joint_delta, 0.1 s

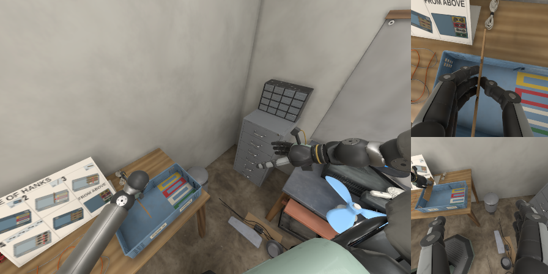R joints -3 147 -63 140 41 12 -173, 400 -396 406, 68 39 -62, 43 -90 -8, 126, tips 0 -75 145, 23 74 147, 0 74 147, -23 74 147. L joints 22 21 -39 100 -4 -100 160, 580 196 154, 36 36 -86, 55 -83 -12, 0, tips 0 8 144, 23 -7 146, 0 -7 146, -23 -7 146. Torso joints 879. Base. Camera 135 -33 815, 72 -25 -64, -33 -94 0

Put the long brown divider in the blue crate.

R500503502503499497500500 L498501504501500502498500t500477487i500513495m500513495r500512495 B503464475
